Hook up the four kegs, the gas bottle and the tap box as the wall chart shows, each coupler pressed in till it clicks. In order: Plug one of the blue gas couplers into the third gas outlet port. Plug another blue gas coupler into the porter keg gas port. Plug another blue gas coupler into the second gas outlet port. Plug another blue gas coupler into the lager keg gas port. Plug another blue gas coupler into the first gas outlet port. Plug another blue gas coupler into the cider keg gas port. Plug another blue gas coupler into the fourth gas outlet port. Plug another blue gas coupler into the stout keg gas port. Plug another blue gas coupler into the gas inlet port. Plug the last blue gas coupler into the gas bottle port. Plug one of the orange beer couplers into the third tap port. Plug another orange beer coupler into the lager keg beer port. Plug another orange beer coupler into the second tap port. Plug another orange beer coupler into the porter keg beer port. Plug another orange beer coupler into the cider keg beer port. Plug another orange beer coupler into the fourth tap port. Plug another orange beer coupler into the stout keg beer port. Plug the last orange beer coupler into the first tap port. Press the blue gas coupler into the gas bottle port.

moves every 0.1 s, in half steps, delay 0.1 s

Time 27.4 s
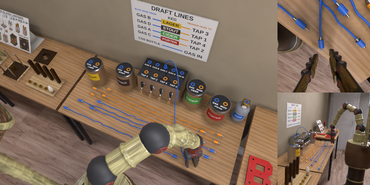C558 R556846336505599485595500531032e500691320

hold
hold
R498496502
hold
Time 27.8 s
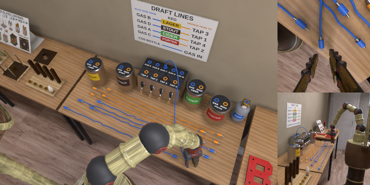C558 R556847336505599485595500531032e500691320

hold
hold
R489512514500498500500
R480528527500496500500
R475536532
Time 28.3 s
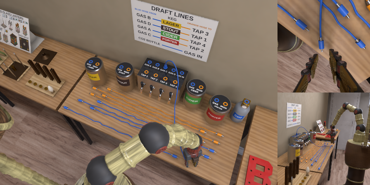C558 R555849339505599485595500532032e501693323

R480534529500498500500
R485530522
R491524514
R494514507
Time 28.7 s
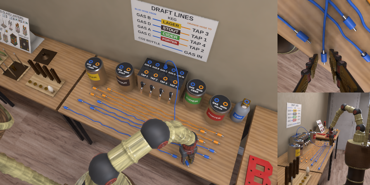C558 R552855344505599485594501534032e502697327

R497506504
hold
hold
R496500501500498500469
